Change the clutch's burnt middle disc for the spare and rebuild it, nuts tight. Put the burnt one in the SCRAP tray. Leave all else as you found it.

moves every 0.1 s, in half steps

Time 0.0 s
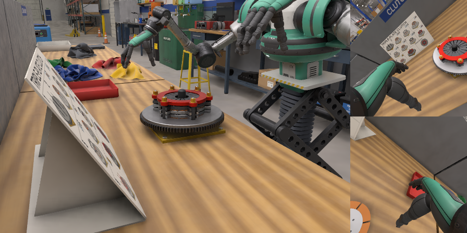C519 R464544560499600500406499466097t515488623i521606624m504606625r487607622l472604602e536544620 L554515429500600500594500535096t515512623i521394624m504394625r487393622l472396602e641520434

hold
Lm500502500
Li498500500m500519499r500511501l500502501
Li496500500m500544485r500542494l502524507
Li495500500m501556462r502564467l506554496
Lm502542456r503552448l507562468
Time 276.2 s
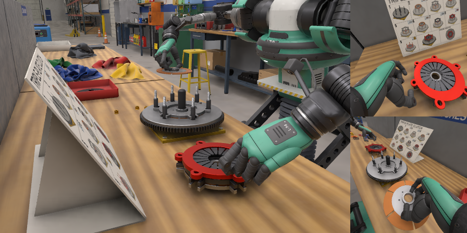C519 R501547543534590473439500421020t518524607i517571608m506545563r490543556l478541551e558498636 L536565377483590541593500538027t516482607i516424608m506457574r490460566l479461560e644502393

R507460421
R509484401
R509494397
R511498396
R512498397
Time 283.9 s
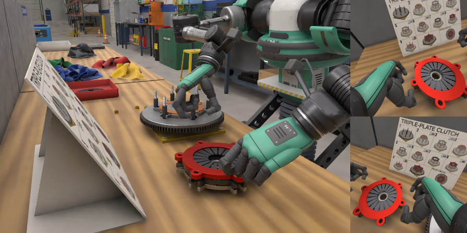C519 R518557422517590460408501462027t517519607i516576608m506544574r490540566l479539560e512509534 L536565377483590541593500538027t516482607i516424608m506457574r490460566l479461560e644502393

R499558503
R501546502e504518498
R502534499
R500516500
hold
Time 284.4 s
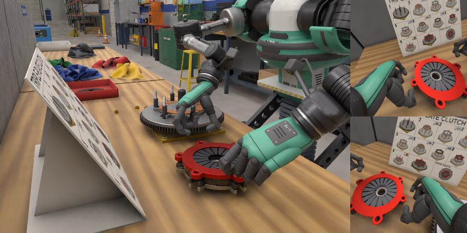C519 R518566422517590460408500462027t517519607i516576608m506544574r490540566l479539560e513514534 L536565377483590541593500538027t516482607i516424608m506457574r490460566l479461560e644503393

hold
hold
R502510495 L498510505i500501500
R502522487 L496522509500498500500
R502530487 L496530509
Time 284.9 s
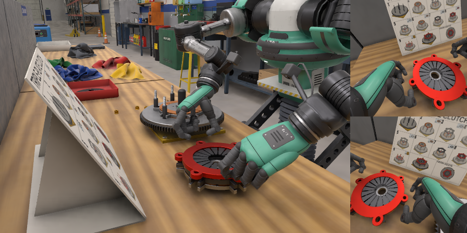C519 R518569420517590460408501462027t517519607i516576608m506544574r490540566l479539560e514516533 L535568378483590541592500538027t516482607i516424608m506457574r490460566l479461560e643502393

R501530490 L496532509t501500500
R502532492 L498532508
R503534494 L498532508
R503532494e509510491 L498530505
R503528494 L498528505
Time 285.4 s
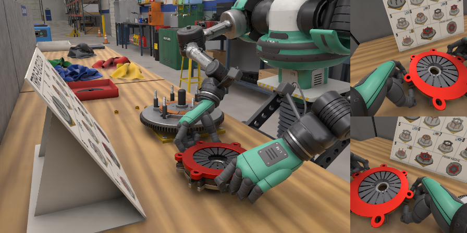C519 R519577418517590460408501462027t517519607i516576608m506544574r490540566l479539560e516520530 L534577380483590541592500538027t517482607i516424608m506457574r490460566l479461560e640502392

R502522495 L498524505
R501518497 L500518504
R502508499 L501508502
hold
hold
hold
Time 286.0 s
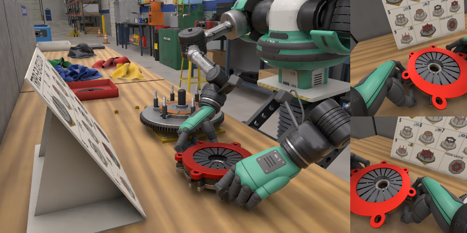C519 R519580417517590460408500462027t517519607i516576608m506544574r490540566l479539560e517522529 L534580381483590541592500538027t517482607i516424608m506457574r490460566l479461560e639502392

Rt500505500i500495500 Lt500495500i500505500
hold
Ri500495500 Li501505500
Ri500495500 Li501505500
Ri500495500 Li500505500
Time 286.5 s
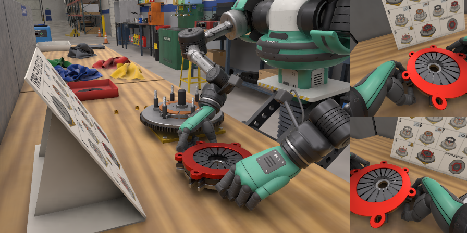C519 R519580417517590460408500462018t517524607i517569608m506544574r490540566l479539560e517522529 L534580381483590541592500538018t516477607i517431608m506457574r490460566l479461560e639502392

Rt501501500i501495500 Lt500501500i500501500
Rt501503500i500499500 Lt500497498i501507497m500500499r500499499l500500499
Rt501504500 Lt501487495i503515492m500500497r500500497l500500498
Lt503478491i505523487l501500497
Rt500504499 Lt503478491i505522486m500500497r500500497
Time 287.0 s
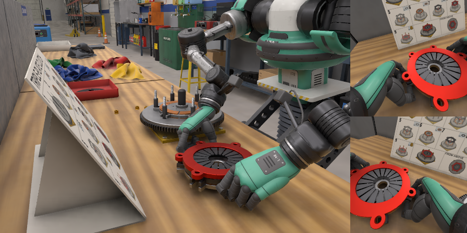C519 R519580417517590460408501462014t517527607i517568608m506544574r490540566l479539560e517522529 L534580381483590541592500538012t517473605i518436606m506457571r490460564l479461557e638502392

Rt500508496i502490495m500500499r500500499l500501499 Lt503476490i505524486m500500497r500500497l501499497
Rt502517492i504480490m500500497r500500497l501500497 Lt503476489m500500497r500500497
Rt503524487i506474484 Lm500500497r500500497l500500498
Ri505476485m500500497r500500497l501501497 Lm500500497r500500497l500500498
Rt503525487i505476485m500500497r500500497l501501497 Lm500500497l500500498
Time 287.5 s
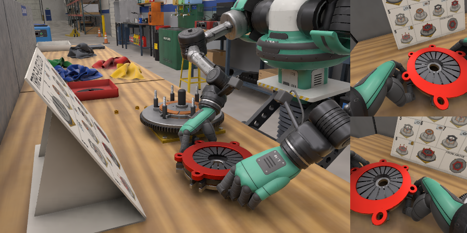C519 R519582417518590460408501462000t518540601i520553601m506544571r490540562l479540556e518522529 L534581381483590541592500538010t518471606i518435607m506457567r490460559l479461554e639502392

Rt503521489i504482488m500500497 Lm500500497r500499497l500499498
Rt502516492i502486494m500500497r500500497l500500498 L499494503
Ri503485493m500500497r500500497l500500498
Rt503517489i504483490m500500497l500500498 Lt502477487i505525484m500499498r500499499l500499499
Rt503519486i504481487m500500497r500501498l500501498
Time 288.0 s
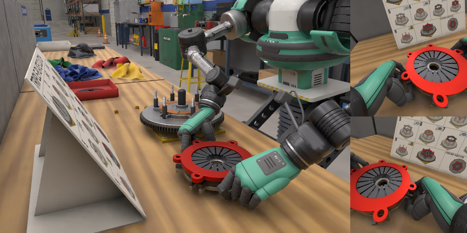C519 R519581417517590460408501462000t518542605i519553606m507544566r490540558l479540553e517522529 L534581381483590541592500538011t518471606i518435607m507456563r490459557l478459552e639502392

Rt504521484i505479485m500500497
Rt504522483m500501498r500501499 Lm500499500r499499499l500499499
Rt504522482i505478483r499501499l500501499
Rt504523481i505477482m500501499
Rr499501499
Rt505524480i506477481r500501499
Rr500502499
Rt504521484i505480484m500500501r500501500
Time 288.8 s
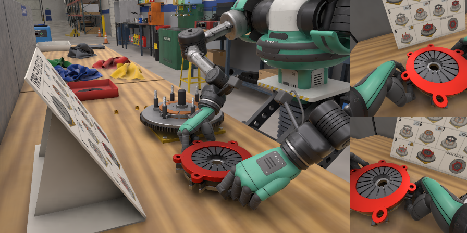C519 R519581417517590460408501462000t518542606i519551607m507545563r490543556l478542551e517522529 L534581381483590541592500538011t518471606i518435608m506455563r490458556l478458551e639502392

R501496502t501507494i501497494m500500502r500499504l501498502
Rt499485501i498517500m500499506r500498508l500499505e504512503
Rt498478500i497524500m500499510r500499506l500498505
R498494501t498475502i497526501e502512504
Rt499482500i498519498m500500506r500500502l500500502
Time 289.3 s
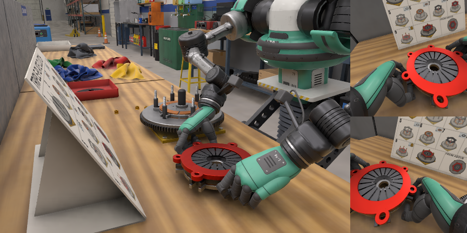C519 R519580417517590459408500462025t515520607i516577607m507544573r490541563l478539556e518524530 L534580381483590541592501539011t518471606i518435608m506455563r490458556l478458551e639502392

R497502504t500493500i499508499r500500502l501500502
Rt501499499i500499500r500500502
Ri501495501l500500502
R498500501r500499501l500500502
R498500501i500497501
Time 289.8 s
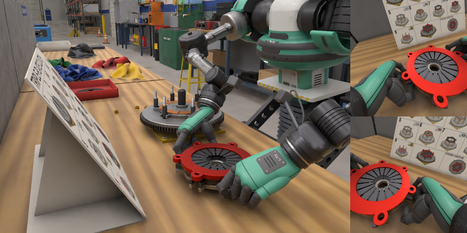C519 R518581417517590460408500462029t516517606i516577607m507544574r490541566l478539559e518525530 L534580381483590541592500538011t518471606i518435608m506455563r490458556l478458551e639503392

hold
hold
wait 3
R497496499500496500500
R494494497500494500500
R494492497498494501500
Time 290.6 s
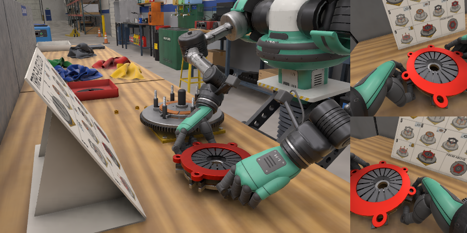C519 R517580416518590460409500459028t516517606i516576608m507544575r490540566l478539560e518524530 L534580381483590541592500538011t518471606i518435608m506455563r490458556l478458551e639503392

R494492497498494501500
hold
R498496501500498500500
R501498502
hold
Rt500503500i500497500
Rt501505500i501495500
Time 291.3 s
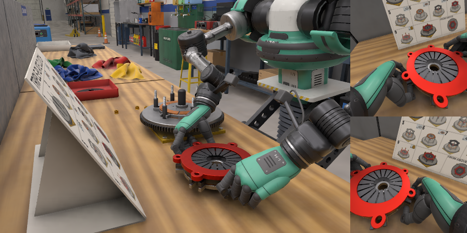C519 R517579416519590460410500457027t516518606i516575608m507544575r490540566l478539560e517524530 L534580381483590541592500538011t518471606i518435608m506455563r490458556l478458551e639503392

Ri501495500
Ri501495500
Rt500502500i500495500
Rt499499500i500495500
Rt499496500i500495500
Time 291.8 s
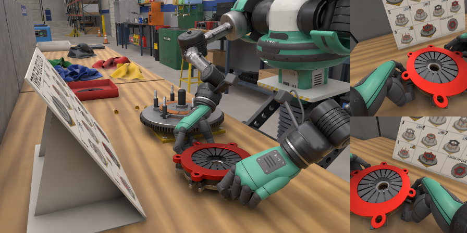C519 R517579416519590460410500457019t517522607i517567608m507544575r490540566l478539560e517524530 L534580381483590541592500538011t518471606i518435608m506455563r490458556l478458551e639503392

Ri501495500
Rt500498500i501495500
Ri501495500
Rt500502500i500498499
Rt501511497i502491494m500500498r500500498l501500498
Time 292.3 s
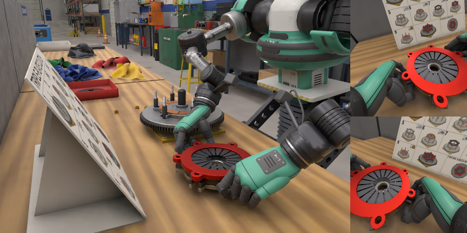C519 R517579416519590460410500457018t516520606i518562608m507544574r490540566l478539560e517524530 L534580381483590541592500538011t518471606i518435608m506455563r490458556l478458551e639503392

Rt502520494i504483489m500500497r500500497
Rt503526490i505477484m500500497l501500497
Rm500500497r500500497
Rt503526488i506474483m500500497r500500497l500500498
Rm500500497l500500498
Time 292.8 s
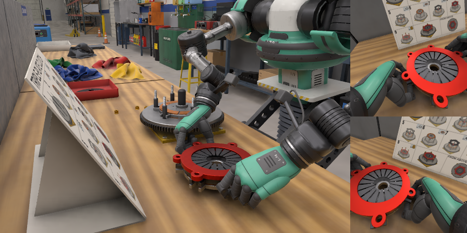C519 R517579416519590460410500456013t517526607i518562608m507544570r490540561l479540556e517524530 L534580381483590541592500538011t518471606i518435608m506455563r490458556l478458551e639503392

Rt503525487i506473482m500500497r500500497l500500498
hold
Ri506473481m500500497r500501497l501501498
hold
Rt503524486m500500497r500501498l500501498
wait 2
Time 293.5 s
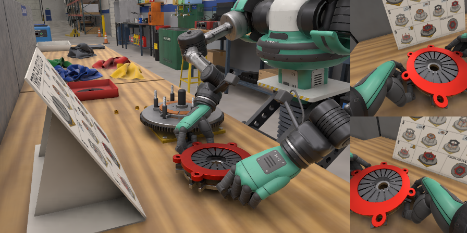C519 R517579416519590460410500456012t517527608i518562608m507544564r490541557l479541552e517524531 L534580381483590541592500538011t518471606i518435608m506455563r490458556l478458551e639503392

R497496499m500501498r499501499l500501499 L499494503
R497492499 L499490503
R499484498 L498484501
R499476498r500502499 L498476501
R499470498 L499468503
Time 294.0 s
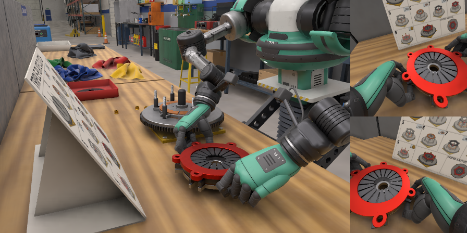C519 R517578416519590461410501457012t516527608i518563609m507545562r490543556l478542551e517523531 L534579381483590541592500539011t517471607i518435608m506455563r490458556l478458551e639503392

R502464499 L501466502t502477485r500499500
R503466501 L502468504
R502462504 L501466502
hold
R501478502 L501484502
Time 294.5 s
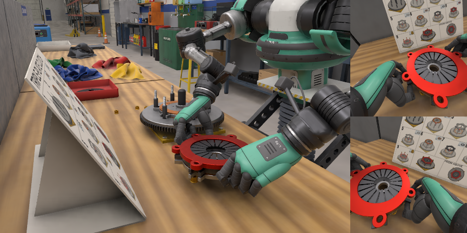C519 R517574416519590461410500457012t516527608i518563609m507545562r490543556l478542551e516521531 L534574381483590541592500539011t517471607i518435608m506455563r490457556l478458551e641503393

hold
hold
R504474503 L502476504
R504460503 L502462504
R502444504e493474499 L502444504
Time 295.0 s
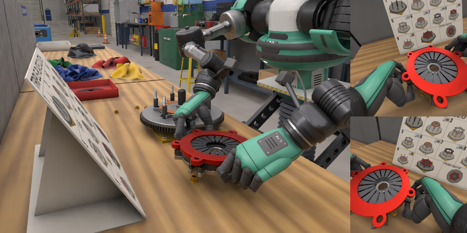C519 R517569416519590461410500457012t516527608i518563609m507545562r490543556l478542551e516520531 L534570380483590541592500539011t517471607i518435608m506455563r490457556l478458551e642503393

R502434504e492466498 L503434505
R502420504e492462498 L500420504
R503410505e490460499 L501412506
R500404512e489458504 L499406514500502500500
R497408524e485462515 L497410527
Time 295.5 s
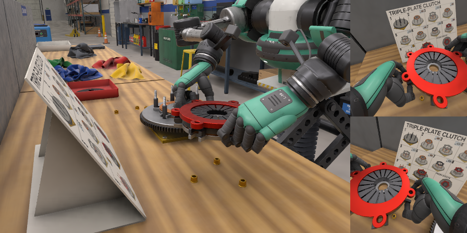C519 R516550417519590461410500457012t516527608i518563609m507545562r490543556l478542551e513511532 L534551381483590541592500539011t517471607i518435608m506455563r490457556l478458551e646502394

R491436553e477474540 L489434554
R487466580500502500500e470490567 L483466580
R483486594e471498580 L479486594500502500500
R483488594e477498586 L479486594
R485490593500500500500e482498588 L481488595
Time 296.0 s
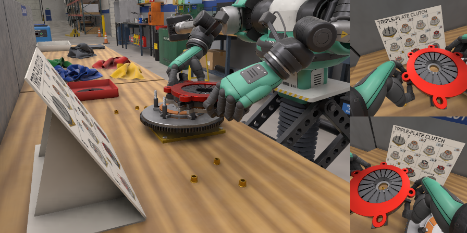C519 R512545437518590460409500458012t516527608i518563609m507545562r490543556l478542551e507509549 L528546401483590541592500539011t516471607i518435608m506455563r490457556l478458551e646502394

R485490593500502500500e488498589 L483490594500502500500
R486492595e493498591 L482490592
R485492593500502500500e499496590 L481490593
R483492594e506494593 L481490593500502500500
R485490593e512494592 L482490592
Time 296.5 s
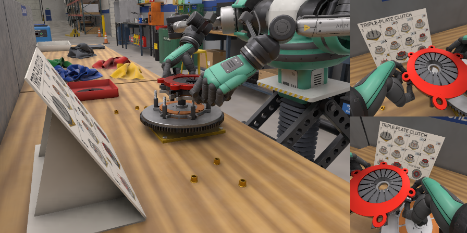C519 R507546461518590460408500460012t516527608i518563609m507545562r490543556l478542551e505509573 L523546425483590541592499539011t516471607i518435608m506455563r490457556l478458551e638499392

R486490590500502500500e517492589 L484492587
R487490585e522490586 L484492582
R488490577e526490577 L485492577500502500500
R490490572e529488573 L489490570t504477484i505525485
R493492566e530492563 L491492562
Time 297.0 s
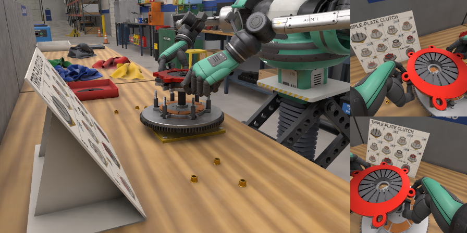C519 R503545482517590459408500461012t516527608i518563609m507545562r490543556l478542551e511507595 L518546445484590541592499538011t516471607i517435608m506455563r490457556l478458551e624494390

R492492559501502502500e529492553 L490490556
R492494552e528492546 L492492548
R495494544e526492543 L494494542
R497498536500500500500e523494533 L495500532
R498502529e518496524 L497504524
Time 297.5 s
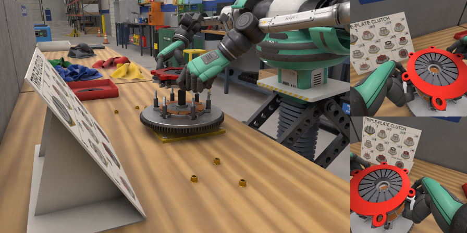C519 R500547493517590459407500462012t516527608i518563609m507545562r490543556l478542551e519506608 L515547456483590541593500538011t516471607i517435609m506455563r490457556l478458551e612492390

R501506518e511500512 L501506513
R502506508e505502504 L503506505
R504500503 L504500500
hold
hold
hold
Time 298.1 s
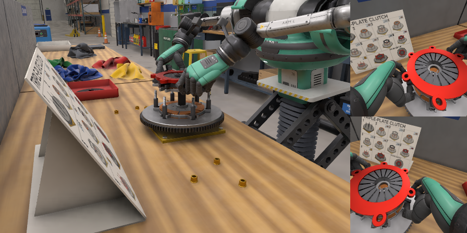C519 R500549494517590460408500462012t516527608i518563609m507545562r490543556l478542551e520507610 L515549457483590541593500538011t516471607i517435609m506455563r490457556l478458551e610493391

hold
hold
R505488504 L504490500
L507490501
R505490504
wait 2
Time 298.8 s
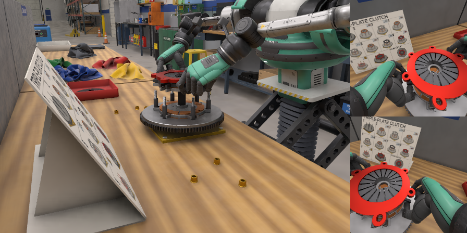C519 R500549494517590460408500462012t516527608i518563609m507545562r490543556l478542551e520507610 L515549457483590541593500538011t516471607i517435609m506455563r490457556l478458551e610493391

L502492499
R499492503500500500500 L500492500499500498500
R496494502501500497500 L499494498501500497500
R498498501 L500498500
R501500502 L503502501
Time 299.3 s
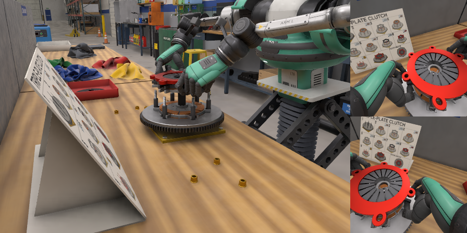C519 R500550494518590460408502462012t517527608i518563610m507545562r490543556l478542551e520507609 L514550457485590542593498538011t516471607i517435609m506455563r490457556l478458551e609493391

R504502503 L504502500
R504500503 L504502500
R504502503 L504502500
R502502504 L504502500
R502502504 L503502501
